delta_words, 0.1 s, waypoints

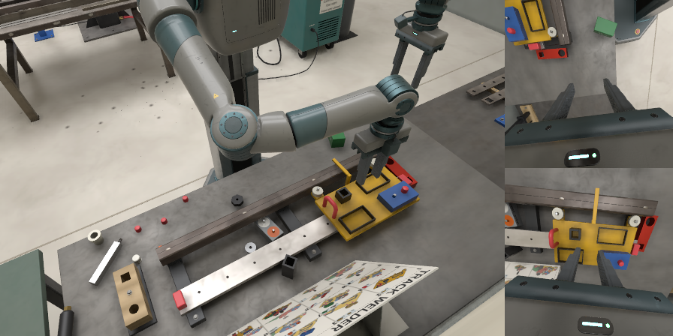R 280 669 538, 1 100 -1, 91 -1 42, 40. L 442 577 844, 0 100 0, -48 0 88, 69. Base. Camera 835, -4 76 65, 100 5 0

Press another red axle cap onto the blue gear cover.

R left 68 down 17 away 2 tipaway 1 ccw 2 L right 1 tipaway 0 B500500500
